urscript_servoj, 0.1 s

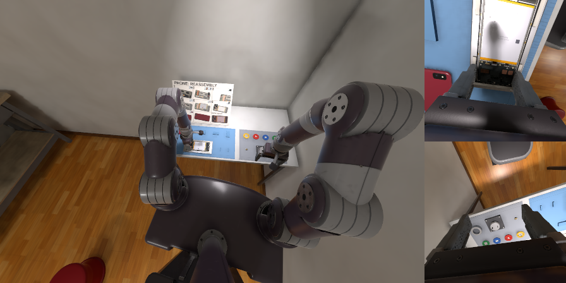R joints -2 10 29 124 0 17 2, 328 -178 245, 0 0 -100, 0 100 0, 94. L joints 15 56 34 80 1 11 82, 420 286 32, -1 -1 -100, -99 -15 1, 68. Torso joints 840. Base. Camera 7 17 896, 48 13 -87, 25 -97 0
servoj([-0.0384, 0.1763, 0.5058, 2.1641, -0.0022, 0.2960, 0.0404]) # right
rq_move(0) # right
servoj([0.2660, 0.9743, 0.5873, 1.3998, 0.0186, 0.1859, 1.4345]) # left
rq_move(71) # left
set_torso([0.840])
set_base([0.000, 0.000, 0.0000])

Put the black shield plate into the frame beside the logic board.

servoj([-0.0384, 0.1750, 0.5059, 2.1654, -0.0022, 0.2957, 0.0403]) # right
servoj([0.2665, 0.9493, 0.5900, 1.4192, 0.0208, 0.1897, 1.4319]) # left
set_base([0.000, 0.000, -0.0001])
